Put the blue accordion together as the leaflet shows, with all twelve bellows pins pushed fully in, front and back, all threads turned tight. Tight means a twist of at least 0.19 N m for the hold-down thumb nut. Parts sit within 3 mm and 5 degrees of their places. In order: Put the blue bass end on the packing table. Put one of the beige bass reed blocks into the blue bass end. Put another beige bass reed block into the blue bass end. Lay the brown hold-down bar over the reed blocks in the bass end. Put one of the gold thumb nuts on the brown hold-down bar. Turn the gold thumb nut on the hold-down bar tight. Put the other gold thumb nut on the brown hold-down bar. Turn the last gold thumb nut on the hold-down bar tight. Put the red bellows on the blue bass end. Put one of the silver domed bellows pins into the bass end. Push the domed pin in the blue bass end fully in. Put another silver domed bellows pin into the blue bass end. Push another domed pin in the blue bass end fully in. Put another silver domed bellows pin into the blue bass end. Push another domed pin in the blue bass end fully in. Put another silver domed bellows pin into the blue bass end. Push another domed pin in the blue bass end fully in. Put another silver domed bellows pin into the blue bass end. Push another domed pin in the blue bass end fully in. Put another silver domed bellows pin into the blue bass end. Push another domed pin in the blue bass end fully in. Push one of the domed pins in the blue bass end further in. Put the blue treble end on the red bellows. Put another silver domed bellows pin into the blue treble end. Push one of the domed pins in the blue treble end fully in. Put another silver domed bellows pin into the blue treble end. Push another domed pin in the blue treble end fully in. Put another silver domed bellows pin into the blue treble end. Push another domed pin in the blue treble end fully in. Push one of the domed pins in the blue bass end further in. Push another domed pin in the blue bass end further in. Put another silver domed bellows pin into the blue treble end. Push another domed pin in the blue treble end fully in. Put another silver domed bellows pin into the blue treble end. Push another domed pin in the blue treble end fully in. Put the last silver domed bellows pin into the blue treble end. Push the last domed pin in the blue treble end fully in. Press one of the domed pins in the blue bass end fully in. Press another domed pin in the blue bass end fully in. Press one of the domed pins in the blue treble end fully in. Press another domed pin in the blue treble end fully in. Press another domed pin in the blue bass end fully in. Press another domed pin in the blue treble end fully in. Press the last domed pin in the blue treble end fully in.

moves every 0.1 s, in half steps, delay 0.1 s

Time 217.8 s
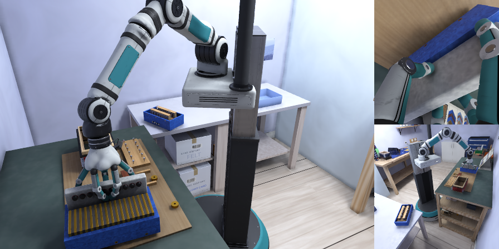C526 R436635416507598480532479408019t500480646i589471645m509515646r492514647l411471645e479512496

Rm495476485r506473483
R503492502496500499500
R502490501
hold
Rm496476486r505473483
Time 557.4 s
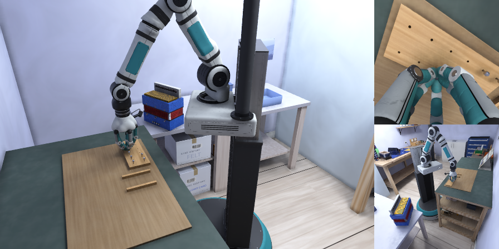C526 R431649513500600500500500400003t500491646i508497647m505508646r494508646l491497647e488505536

R501442506
R493440520504500498500
R483454542510498497500
R466480576517498493500
R452506608525498489500
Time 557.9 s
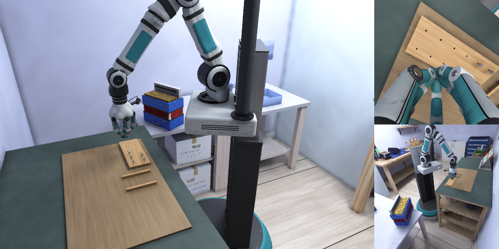C526 R427638522503600507501507400003t500491646i508497647m505508646r494508646l491497647e493503541

R446522628531498488500
R447526637531498488500
R452526640531498488500
R456524641531498488500
R458524642531498488500
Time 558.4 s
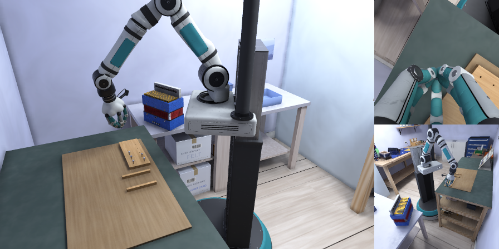C526 R414644559515593532505532405003t500491646i508497647m505508646r494508646l491497647e475512546

R462524643529500486500i485507490m493488492l518506488
R469526644530500485500
R473526645530500485500
R477526646529500486500
R483528648529502486500
